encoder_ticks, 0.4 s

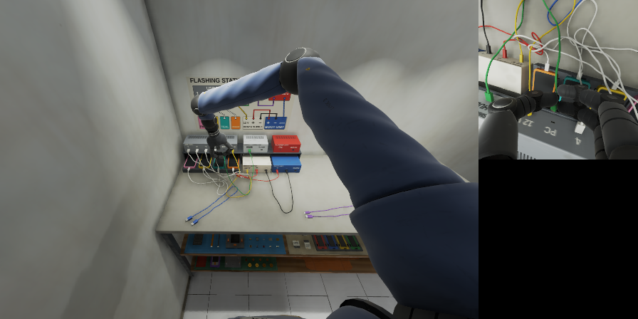R joints 104 7 -123 75 -72 10 67, 915 -33 141, 12 -21 -97, 2 98 -21, 0, tips 0 -12 158, 15 7 160, -15 9 160. Torso joints 755. Base. Camera 144 -16 760, 75 -11 -65, -15 -99 0
3231,2125,649,2904,1233,2163,2815,0,0,-12,158,15,7,160,-15,9,160,755,0,0,2048

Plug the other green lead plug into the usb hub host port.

3221,2118,643,2871,1242,2159,2794,0,0,-9,156,15,5,158,-15,6,159,755,0,0,2048
